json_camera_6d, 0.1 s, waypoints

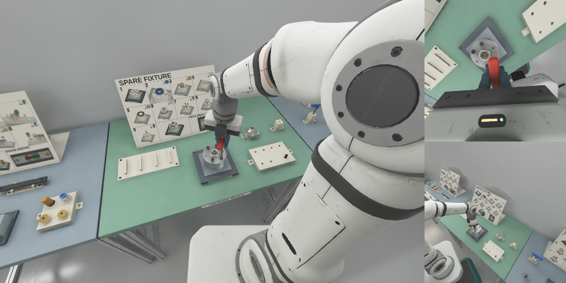R 36 5 618, 0 65 76, 96 22 -19, 17. Camera 1489, 0 -65 -76
{"arm": {"position": [0.036, 0.005, 0.618], "rotation": [0.291, -0.725, 0.625, 0.957, 0.218, -0.193], "gripper": 0.017}}

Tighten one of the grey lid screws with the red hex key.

{"arm": {"position": [0.037, 0.005, 0.618], "rotation": [0.863, -0.381, 0.332, 0.505, 0.653, -0.565], "gripper": 0.000}}
